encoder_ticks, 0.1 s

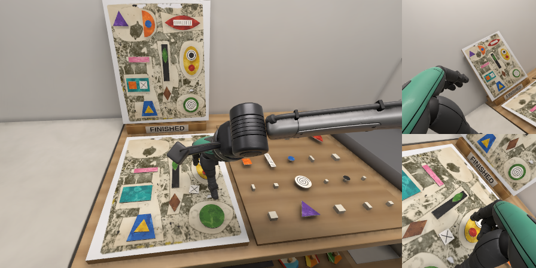R joints 121 48 -113 127 62 -61 73, 472 -78 74, -1 0 -100, 97 26 -1, 68, tips 15 -11 123, 15 100 125, 6 44 74, -10 40 66, -21 39 60. L joints 121 129 -80 130 137 -51 -24, 355 362 304, 49 -45 -75, -72 26 -64, 96, tips 15 12 123, 21 -106 124, 4 -106 125, -13 -107 122, -28 -104 102. Torso joints 207. Base. Head -9 26. Camera 166 -14 421, 80 -14 -58, -15 -99 3
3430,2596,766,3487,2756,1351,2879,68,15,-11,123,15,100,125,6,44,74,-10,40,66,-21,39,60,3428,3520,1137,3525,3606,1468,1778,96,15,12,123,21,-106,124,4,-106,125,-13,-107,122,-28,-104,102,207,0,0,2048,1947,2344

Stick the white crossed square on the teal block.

3421,2575,768,3481,2740,1329,2928,51,15,3,124,15,90,125,6,43,75,-10,40,66,-21,39,60,3427,3520,1137,3525,3606,1468,1778,96,15,12,123,21,-106,124,4,-106,125,-13,-107,122,-28,-104,102,207,0,0,2048,1947,2344
